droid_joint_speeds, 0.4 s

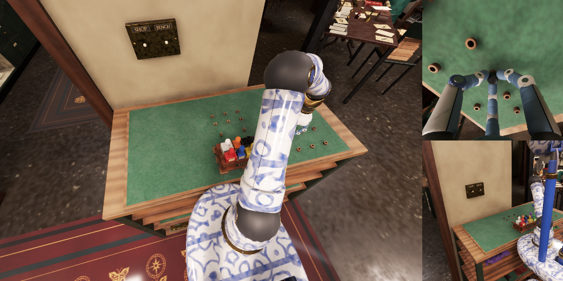R joints 21 38 -37 98 28 54 -10, 382 -359 38, 0 0 -100, 50 -87 0, 18, tips 0 -16 147, 15 9 147, -15 9 147. Torso joints 525. Base. Head -15 55. Camera 10 132 662, 55 -15 -82, -26 -97 0

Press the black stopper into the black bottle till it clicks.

[-0.02, -0.06, -0.03, -0.03, -0.05, 0.09, 0.04, 1.00, 0.000, 0.030, -0.017, -0.039, -0.019, -0.025, 0.034, -0.023, -0.024, 0.000, 0.000, 0.000, 0.000, 0.00, 0.00]
